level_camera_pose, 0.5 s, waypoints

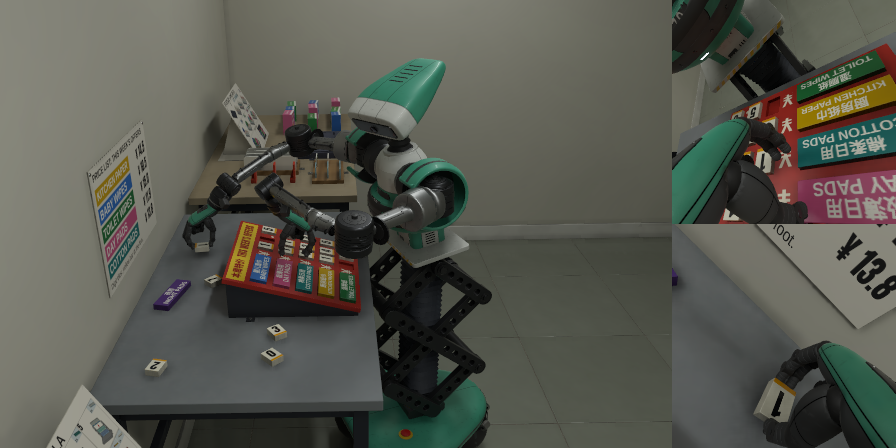R -460 931 1951, -1 100 -1, -98 -1 -19, 41, tips 15 18 124, 23 74 125, 7 74 125, -10 40 62, -21 40 56. L -136 845 1710, -21 98 0, -90 -20 -38, 57, tips 15 -11 124, 24 -83 125, 7 -82 126, -10 -41 64, -22 -40 58. Base. Camera 967, -1 41 91, 100 2 0
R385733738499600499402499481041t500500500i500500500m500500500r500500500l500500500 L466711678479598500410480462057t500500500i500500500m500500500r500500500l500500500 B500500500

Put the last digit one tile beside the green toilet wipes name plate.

R397709734497600500412497453026t500515497i500493499m499492498r500501496l500501497 L454709644487599500457494410057r500501501l501501502
